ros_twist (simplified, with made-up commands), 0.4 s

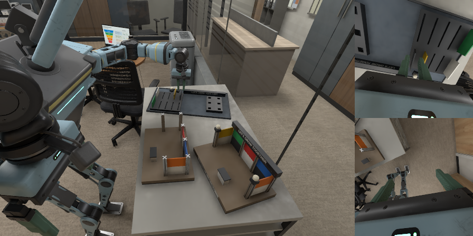R 378 -353 394, 0 1 -100, 0 -100 -1, 110. L 515 514 110, 0 -1 -100, -100 3 0, 23. Base. Camera 577 -501 699, -6 77 -63, 100 9 1

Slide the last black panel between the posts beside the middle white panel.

right_twist: {linear: {x: 0.000, y: 0.000, z: 0.000}, angular: {x: 0.00, y: 0.00, z: 0.00}}
right_gripper: {position: 0.110}
left_twist: {linear: {x: -0.008, y: 0.088, z: -0.055}, angular: {x: 0.00, y: -0.01, z: -0.05}}
left_gripper: {position: 0.023}
cmd_vel: {linear: {x: 0.000, y: 0.000}, angular: {z: 0.000}}
